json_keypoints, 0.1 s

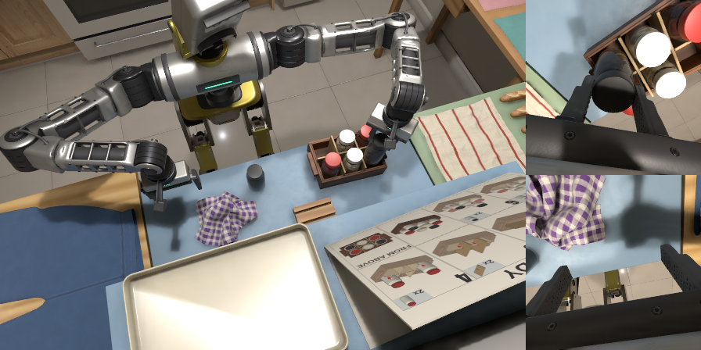R 327 -187 981, 0 0 -100, 0 -100 0, 110. L 354 393 988, 0 -1 -100, -75 -67 1, 46. Base. Camera 713 -22 1849, -38 7 -92, 28 96 -4
{"right": {"points": [326.7, -187.5, 1101.4, 326.7, -122.4, 981.4, 326.7, -252.4, 981.3]}, "left": {"points": [354.1, 394.3, 1108.4, 329.3, 370.7, 988.8, 378.5, 414.7, 988.1]}, "base": [0.0, 0.0, 0.000]}

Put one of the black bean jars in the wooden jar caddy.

{"right": {"points": [326.6, -187.6, 1101.4, 326.6, -122.5, 981.4, 326.6, -252.5, 981.3]}, "left": {"points": [354.1, 394.3, 1104.5, 333.0, 374.0, 984.8, 374.7, 411.3, 984.2]}}
